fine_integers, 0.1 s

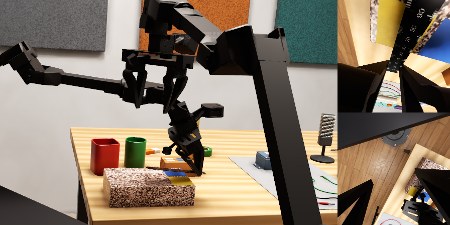R 289 -44 266, -4 -3 -100, 1 100 -3, 66. L 518 -20 76, 37 -29 -88, 61 79 0, 17. Camera -459 -618 451, 80 57 -21, 59 -80 8
28886,-4360,26589,-107,-31000,493,6600,51772,-1955,7571,8600,25321,-2199,1685

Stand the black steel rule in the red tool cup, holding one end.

28880,-4355,26602,-115,-31001,478,6600,51721,-1894,7553,8605,25341,-2185,685
